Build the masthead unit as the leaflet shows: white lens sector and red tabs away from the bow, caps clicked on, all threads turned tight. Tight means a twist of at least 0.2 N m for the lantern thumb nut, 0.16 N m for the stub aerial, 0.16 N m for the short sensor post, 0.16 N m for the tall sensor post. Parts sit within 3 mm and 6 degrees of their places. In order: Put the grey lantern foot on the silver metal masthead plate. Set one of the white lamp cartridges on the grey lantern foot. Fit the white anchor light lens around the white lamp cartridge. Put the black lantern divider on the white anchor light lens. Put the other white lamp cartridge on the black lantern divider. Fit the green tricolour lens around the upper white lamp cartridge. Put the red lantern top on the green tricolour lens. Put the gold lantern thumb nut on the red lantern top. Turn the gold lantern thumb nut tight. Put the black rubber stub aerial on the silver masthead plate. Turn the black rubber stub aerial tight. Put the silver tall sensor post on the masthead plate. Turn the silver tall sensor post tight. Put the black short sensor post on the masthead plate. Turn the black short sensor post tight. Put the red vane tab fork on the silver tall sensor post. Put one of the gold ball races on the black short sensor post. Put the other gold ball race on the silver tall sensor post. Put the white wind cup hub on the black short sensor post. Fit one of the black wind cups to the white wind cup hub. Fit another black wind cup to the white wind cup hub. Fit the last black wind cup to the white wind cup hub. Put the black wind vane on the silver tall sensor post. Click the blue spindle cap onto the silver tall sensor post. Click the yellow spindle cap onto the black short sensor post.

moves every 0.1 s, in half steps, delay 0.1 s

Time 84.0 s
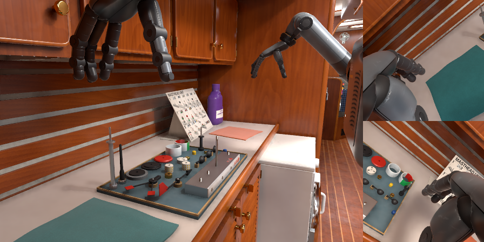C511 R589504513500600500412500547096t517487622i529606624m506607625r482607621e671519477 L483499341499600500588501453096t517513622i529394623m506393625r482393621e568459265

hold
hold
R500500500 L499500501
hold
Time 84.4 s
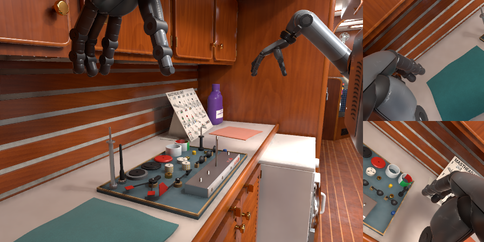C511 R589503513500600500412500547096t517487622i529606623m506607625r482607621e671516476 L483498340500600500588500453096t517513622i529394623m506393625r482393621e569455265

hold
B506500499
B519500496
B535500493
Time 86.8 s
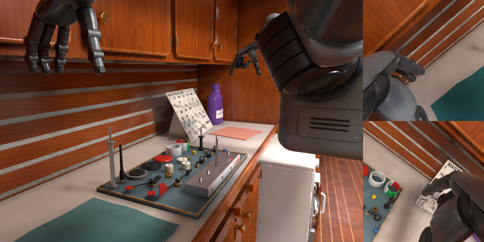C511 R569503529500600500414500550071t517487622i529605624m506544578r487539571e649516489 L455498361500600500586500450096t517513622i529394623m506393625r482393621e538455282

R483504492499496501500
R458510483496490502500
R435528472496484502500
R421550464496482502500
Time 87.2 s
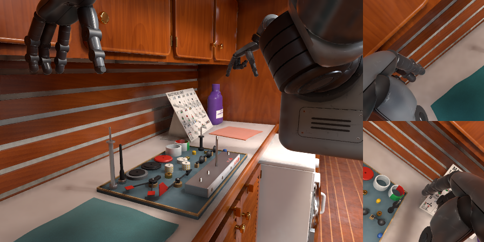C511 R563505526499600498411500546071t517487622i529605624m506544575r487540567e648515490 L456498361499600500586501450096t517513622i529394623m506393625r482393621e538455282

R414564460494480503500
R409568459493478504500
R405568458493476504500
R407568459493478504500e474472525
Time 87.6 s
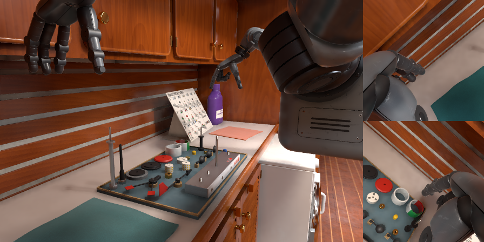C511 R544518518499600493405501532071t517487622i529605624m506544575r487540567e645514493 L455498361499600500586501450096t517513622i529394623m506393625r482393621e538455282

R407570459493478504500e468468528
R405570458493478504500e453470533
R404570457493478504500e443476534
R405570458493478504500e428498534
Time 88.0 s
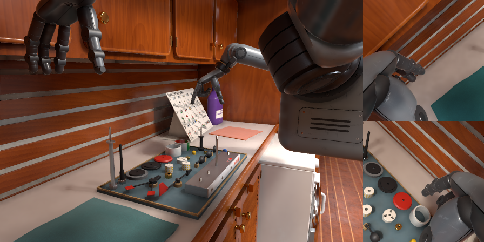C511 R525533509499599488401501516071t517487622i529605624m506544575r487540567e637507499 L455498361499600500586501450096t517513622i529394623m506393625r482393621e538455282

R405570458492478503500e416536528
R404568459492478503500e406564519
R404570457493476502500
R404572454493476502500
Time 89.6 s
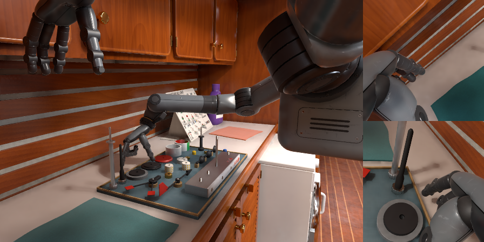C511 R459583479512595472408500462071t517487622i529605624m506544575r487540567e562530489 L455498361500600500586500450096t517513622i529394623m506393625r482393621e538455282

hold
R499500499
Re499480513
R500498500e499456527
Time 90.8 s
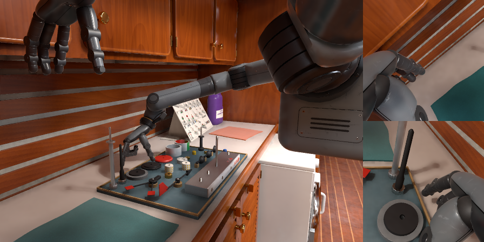C511 R459583479512595472407501462071t517487622i529605624m506544575r487540567e558507496 L455498361500600500586500450096t517513622i529394623m506393625r482393621e538455282

Re476454488
R500498500e475456485
Re475458482
Re471462478
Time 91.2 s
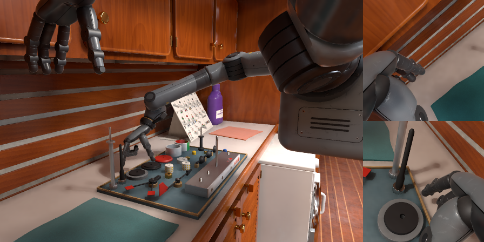C511 R460583479512595472408500461071t517487622i529605624m506544575r487540567e553497494 L455498361500600500586500450096t517513622i529394623m506393625r482393621e538455282

R500500500500500500500e472468477 Le500504500
Re482478481
hold
hold
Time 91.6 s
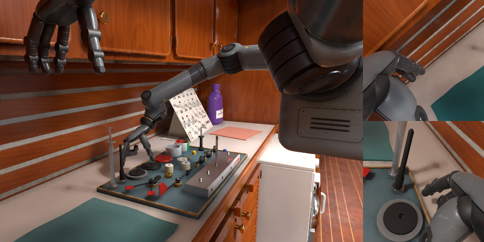C511 R459583479512595472408500462071t517487622i529605624m506544575r487540567e548490490 L455498361500600500586500450096t517513622i529394623m506393625r482393621e538455282

hold
hold
R502500472t500503501i499494502e506496505
R502504448t500505501e509496508
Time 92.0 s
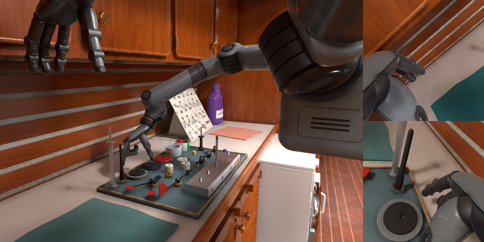C511 R459583479512595472408500462071t517487622i529605624m506544575r487540567e547490490 L455498361500600500586500450096t517513622i529394623m506393625r482393621e538455282

R501520458t500505501e502512504
R501536484t500503501i500498500e501534501 Le500502500
R500540497t500502501e500542500
R499530504e503530500
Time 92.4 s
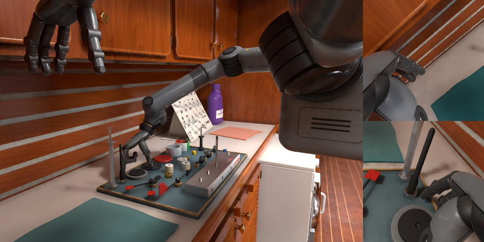C511 R460588471513595472408501462063t517492623i528598625m506544575r487540567e548493491 L455498360500600500586501450096t517513622i529394623m506393625r482393621e538455282

R501518501
hold
hold
hold
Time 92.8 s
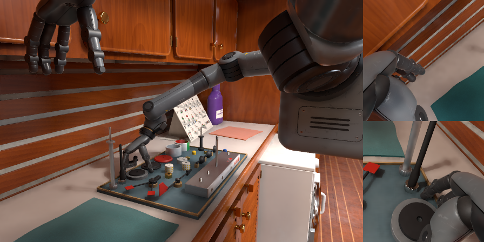C511 R460591472512595472408501462061t517494624i528598625m506544575r487540567e549497491 L455498361500600500586500450096t517513622i529394623m506393625r482393621e538454282

hold
R499502501
R499506501
R500508500e503518503
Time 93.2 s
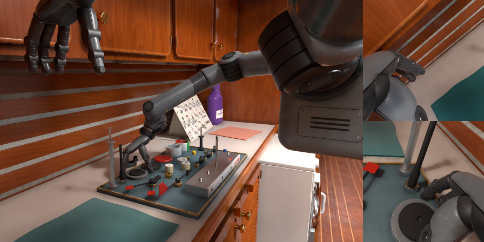C511 R460591472512595472408501462061t517494624i528599625m506544575r487540567e549497491 L455498361500600500586500450096t517513622i529394623m506393625r482393621e538454282

R500500500e500502500
R503498500
Rt499500500
hold
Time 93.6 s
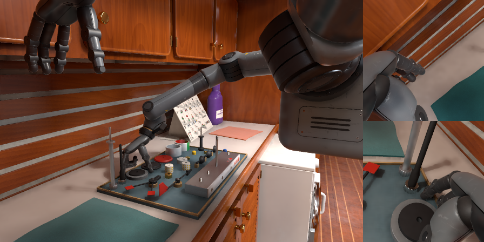C511 R460591472513595472408501462061t517493624i528599625m506544575r487540567e548498490 L455498361500600500586501450096t517513622i529394623m506393625r482393621e538454282

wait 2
Ri500499500
Rt500504500i500495500
R500502500
Rt500504500i500496500
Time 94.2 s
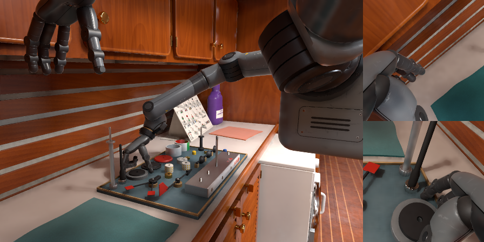C511 R460591472512595472408501462059t517494624i528596625m506544575r487540567e549498491 L455498361500600500586500450096t517513622i529394623m506393625r482393621e538454282

Rt500505500i500495500
Rt500506500
Ri500495500
Rt500507500i500495500
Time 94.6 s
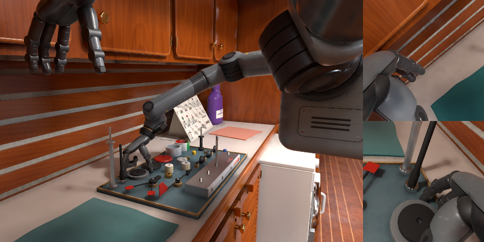C511 R460591472513595472408501462054t517496623i528590625m506544575r487540567e548498491 L456498361499600500586501450096t517513622i529394623m506393625r482393621e538454282

Rt500503501i500499500
Rt500512501i500493500m500500498r500500499
Rt500519502i499485500m500500497r500500497
Rt500525501i498480499m500500497
Rm500500497r500500497
Rt501524500i499481499m500500497r500500497e504510504
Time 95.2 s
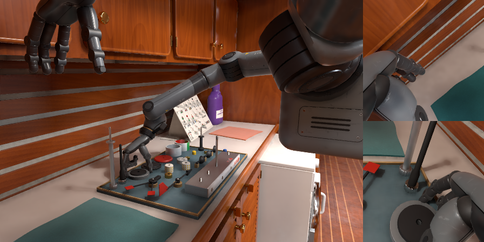C511 R460591472513595472408501462051t517498624i527587625m506544573r487540564e548497491 L456498361499600500586501450096t517513622i529394623m506393625r482393621e538454282

Rm500500497r500500497
Rm500500497r500500497
Rm500500497r500500497
hold
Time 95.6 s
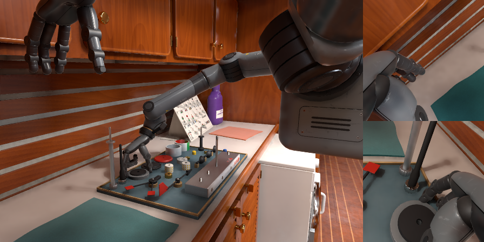C511 R460591472513595472408501462050t516499624i527587625m506544569r487540561e549498491 L456498361499600500586501450096t517513622i529394623m506393625r482393621e538454282

Ri498480498m500500497r500501498
R500502500
R503482500499496501500e515502514
R508454500499494501500t502523500m500501498r500501499e526484525
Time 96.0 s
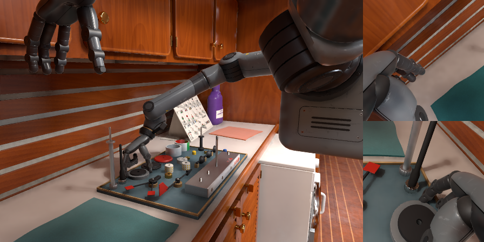C511 R460591472513595472408501462050t516499623i527587625m506544565r487541558e549498491 L456498361500600500586501450096t517513622i529394623m506393625r482393621e538454282

R528426502499490501500
R551410501500486500500
R578412502500484500500t505522500r500501499
R596426500500484500500e581432540
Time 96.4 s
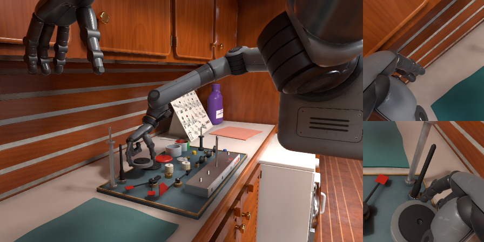C511 R466578472514595473411501455050t515500623i527588625m506545563r487542557e557490498 L455498361500600500586500450096t517513622i529394623m506393625r482393621e538455282

R609436501499484499500e590438535
R613442502499484499500e594448528
R613446502499482499500e600460522
R613446502499482499500e602464514
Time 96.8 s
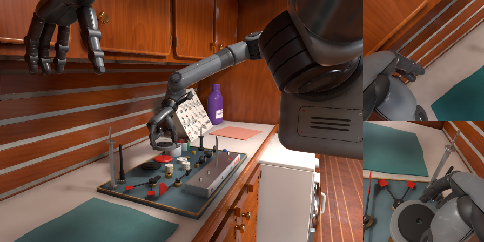C511 R488563472516595475416500445050t517500623i527588625m506545563r486543556e576477505 L455498361500600500586500450096t517513622i529394623m506393625r482393621e538454282

R608448502500484497500
R602450502500484497500
R585462500497486497500
R562476501497490497500
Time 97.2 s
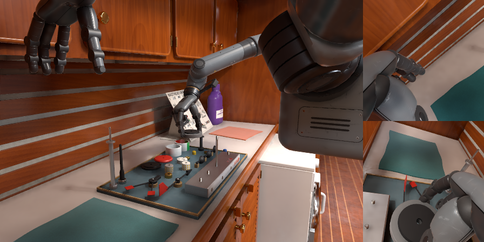C511 R511552472519596478423500436050t517500623i527588625m506545563r486543556e598470507 L455498361500600500586500450096t517513622i529394623m506393625r482393621e538454282

R535490500
R513496501
R503500500
hold
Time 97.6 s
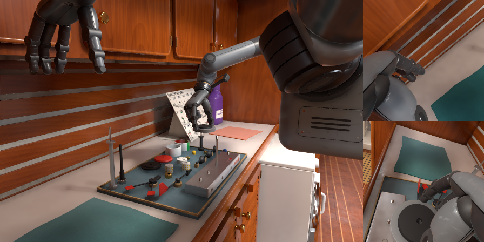C511 R520549472521595477426500433050t517500623i527588625m506545563r486543556e607470506 L456498361500600500586500450096t517513622i529394623m506393625r482393621e538454282

hold
R517500499501498499500
R540500499
R551502498
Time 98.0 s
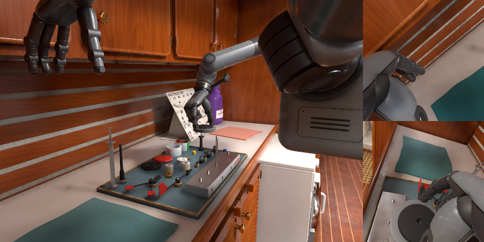C511 R521549472522595478427501432050t517500623i527588625m506545563r486543556e607470506 L455498361500600500586500450096t517513622i529394623m506393625r482393621e538454282

R554506498
R538514497
R516520498501500499500
R501516499
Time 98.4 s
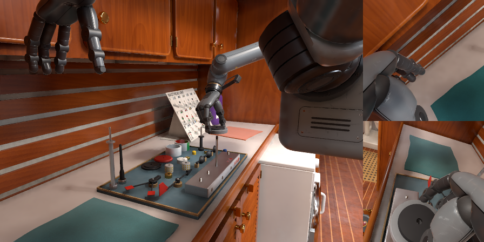C511 R531551472521595478427501432050t517500623i527588625m506545563r486543556e617470504 L456498361500600500586501450096t517513622i529394623m506393625r482393621e538454282

R497508500
hold
hold
hold
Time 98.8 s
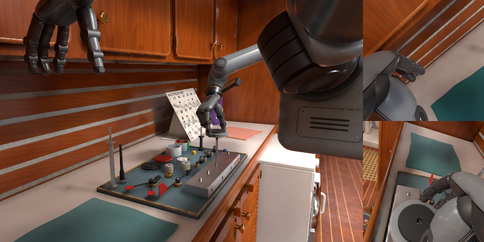C511 R531553472522595479427502432050t517500623i527588625m506545563r486543556e616471505 L455498361500600500586500450096t517513622i529394623m506393625r482393621e538454282

hold
hold
R500502500
R500504500
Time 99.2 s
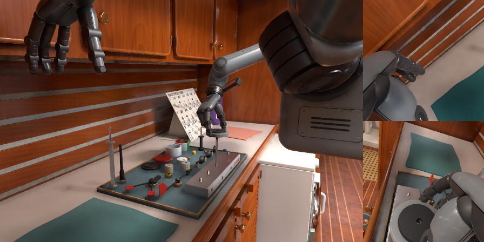C511 R531553472522595479427502432050t517500623i527588625m506545563r486543556e616471505 L455498361500600500586500450096t517513622i529394623m506393625r482393621e538454282

R500508500
R500510500
R500510500
R500510500
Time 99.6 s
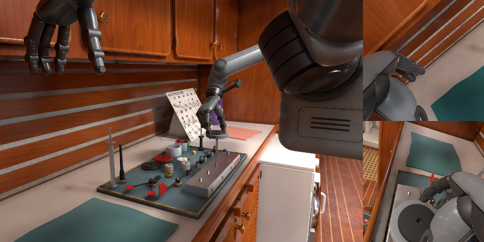C511 R531555472522595479427502432050t517500623i527588625m506545563r486543556e616471505 L455498361500600500586500450096t517513622i529394623m506393625r482393621e538454282

hold
hold
hold
R500516500e493496502
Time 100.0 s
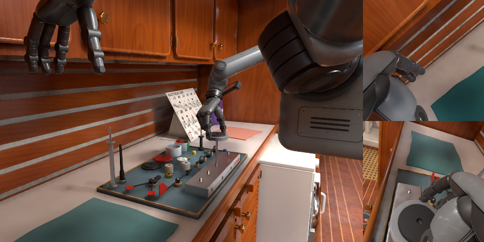C511 R531556472522595479427502432050t517500623i527588625m506545563r486543556e615471505 L455498361500600500586500450096t517513622i529394623m506393625r482393621e538454282

R500534500e485500505
R500550500e479508508
R501560501e475514509
R503568500e469516510
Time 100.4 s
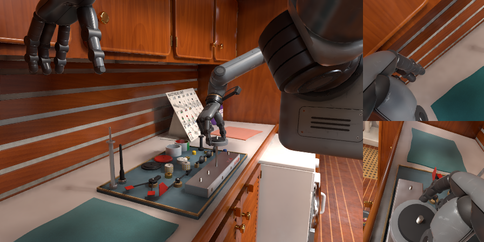C511 R531562472522595479427502432050t517500623i527588625m506545563r486543556e612472506 L455498361499600500586501450096t517513622i529394623m506393625r482393621e538454282

R500568500
R500560500
R501550501
R501536501
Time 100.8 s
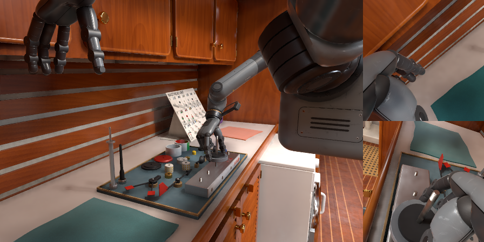C511 R531577472522595478427502432050t517500623i527588625m506545563r486543556e605476508 L455498361500600500586500450096t517513622i529394623m506393625r482393621e538454282

R501524499
R500512500
hold
hold
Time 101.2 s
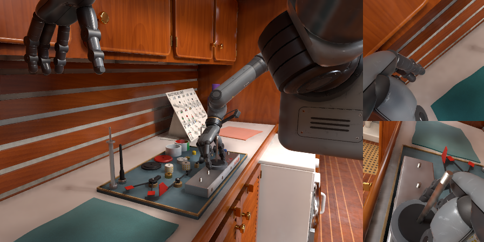C511 R531583472522595479427502432050t517500623i527589625m506545563r486543556e602479509 L455498361500600500586500450096t517513622i529394623m506393625r482393621e538454282

hold
Rt502511501i499489500
Rt501500500i500500501
Rt500499500i500501500
Rt500499500i500501500
Rt500498500i500501500
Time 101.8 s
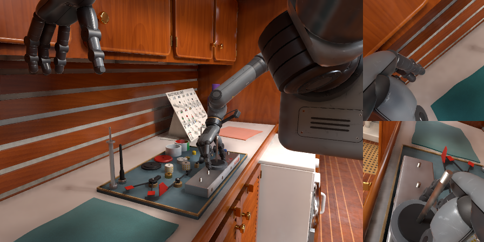C511 R531582472522595479427502432053t517498623i528591625m506545563r486543556e602479509 L455498361500600500586500450096t517513622i529394623m506393625r482393621e538454282

Rt500497500i500502500
Rt500493500i501509500m500499504r500499504
Rt500496500i501508500m500498507r500497506
Rm500498507r500498507
Rm500500506r500499506
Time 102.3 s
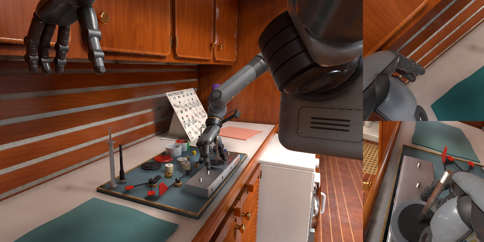C511 R531582472522595479427502432063t517492623i528599625m506544567r487541560e602479509 L455498361500600500586500450096t517513622i529394623m506393625r482393621e538454282

Rm500501505r500500504
Rr500500503
R500484500m500500502
R500454500
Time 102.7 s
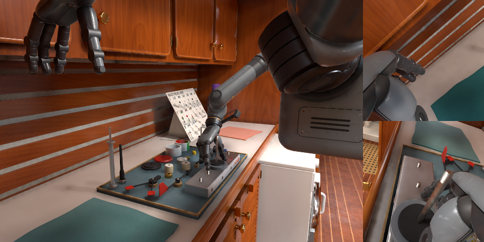C511 R531582472522595479427502432063t517493623i528600625m506544574r487540566e602479509 L455498361500600500586500450096t517513622i529394623m506393625r482393621e538454282

R497422500t500507500i500495500
R490402502t500512500i499489500e536464487
R464426510500500503500t500512500i499489500e500476494
R422482522502500504500t499511500i499490500e442500506
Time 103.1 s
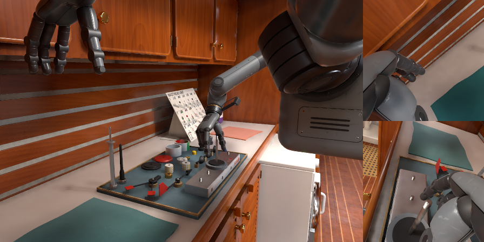C511 R530568472522595479426502432053t517499624i528594625m506544575r487540567e609474507 L455498361500600500586500450096t517513622i529394623m506393625r482393621e538454282

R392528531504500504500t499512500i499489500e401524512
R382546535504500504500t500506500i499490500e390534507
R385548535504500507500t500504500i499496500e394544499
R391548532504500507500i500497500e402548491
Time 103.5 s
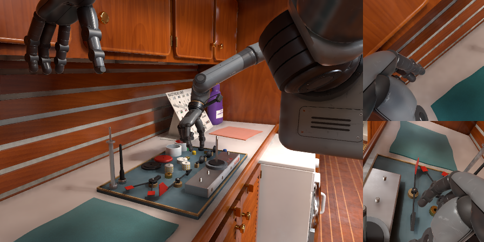C511 R510569478519596481427501432033t517513624i527580625m506544575r487540567e592477508 L455498361499600500586501450096t517513622i529394623m506393625r482393621e538454282

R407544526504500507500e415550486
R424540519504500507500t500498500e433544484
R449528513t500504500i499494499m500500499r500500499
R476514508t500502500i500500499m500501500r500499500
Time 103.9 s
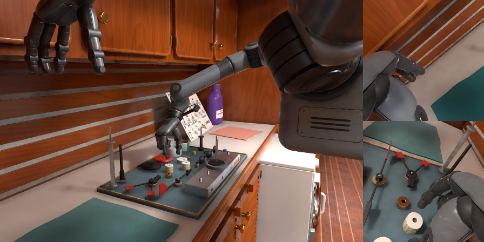C511 R490578484515597483427500432031t517513624i526577625m506544575r487540567e573487506 L455498361499600500586501450096t517513622i529394623m506393625r482393621e538454282

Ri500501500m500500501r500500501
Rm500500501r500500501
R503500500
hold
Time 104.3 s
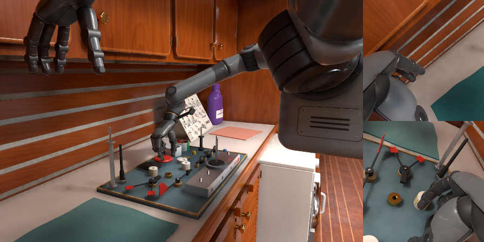C511 R487580485514598484427500432028t517516624i526577625m506544575r487540567e571489505 L455498361500600500586500450096t517513622i529394623m506393625r482393621e538454282

hold
R484492493
R470484485501500501500
R452488475
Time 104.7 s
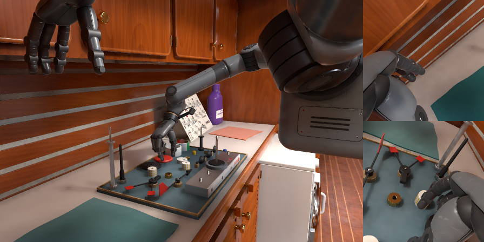C511 R486580485514598484427500432028t517516624i526577625m506544575r487540567e570489505 L455498361500600500586500450096t517513622i529394623m506393625r482393621e538454282

R445502471
R448510473
R458514480499502501500e460512479
R477508489e480506487
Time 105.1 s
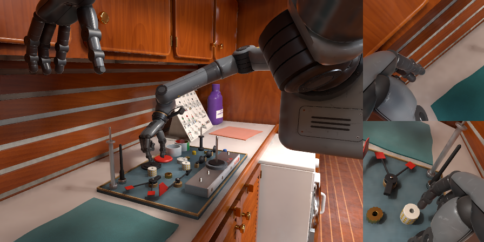C511 R475579479514598485427500432028t517516624i526577625m506544575r487540567e562491501 L455498360500600500586501450096t517513622i529394623m506393625r482393621e538454282

R491502497
R500500500501500501500
R503500500
hold
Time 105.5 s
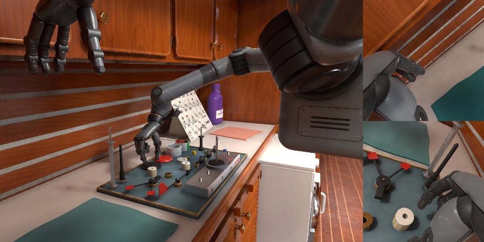C511 R472580478513598484426499432028t517516624i526577625m506544575r487540567e559492499 L455498361500600500586500450096t517513622i529394623m506393625r482393621e538454282

R501502496
R505516480
R509530464499500499500t500503500i500497500
R508536471t500505500i499495500
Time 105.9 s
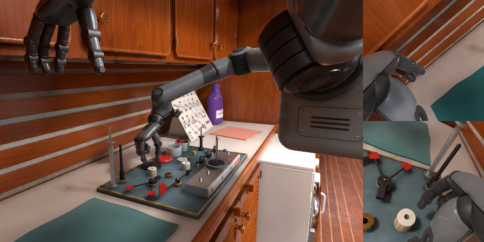C511 R472582476513598485426499432028t517516624i526577625m506544575r487540567e559492499 L455498361500600500586500450096t517513622i529394623m506393625r482393621e538454282

R504536487499500499500t500505500i499495500
R499522499t500505500i499495500
R500508500t500505500i499495500
Rt500504500i499494500
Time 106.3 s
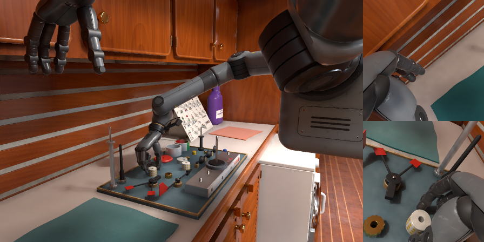C511 R473588472514598483426499432020t517521624i526571625m506544575r487540567e558497498 L455498361500600500586500450096t517513622i529394623m506393625r482393621e538454282

Rt500505500i499494500
Rt500501500i500498500
Rt501507498i500494498m500500498r500500499
Rt501513497i499488496m500500497r500500497
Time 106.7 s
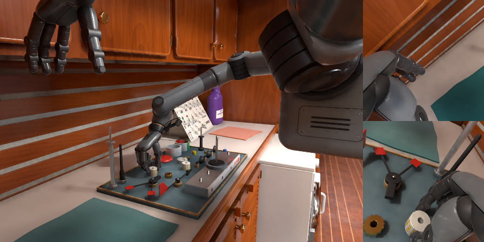C511 R473588472514598484426499432015t516523624i525567626m506544575r487540567e558496498 L455498361500600500586500450096t517513622i529394623m506393625r482393621e538454282

Rt502516496i499485495m500500497
Rm500500497r500500497
Rt504516496i499485495m500500497r500500497
R503496500m500500497r500500497
